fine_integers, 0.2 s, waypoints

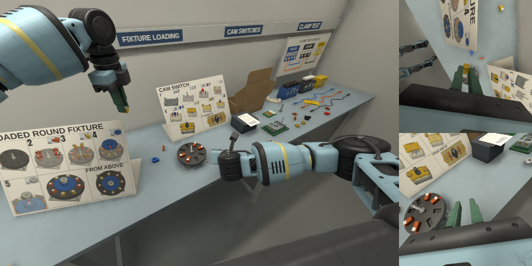R 534 -214 94, 78 -23 -58, -28 -96 0, 20. L 584 136 334, 2 1 -100, 96 -28 1, 13. Base. Head -12 40. Camera 121 -18 573, 75 -16 -64, -21 -98 0
53352,-21413,9385,26522,-3843,13657,2002,58372,13566,33389,25073,18866,269,1314,0,0,0,-2103,6963

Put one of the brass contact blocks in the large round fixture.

53424,-21359,9362,26529,-3835,13654,2002,58446,13623,33362,25077,18877,256,2,333,-3325,458,-2086,6969
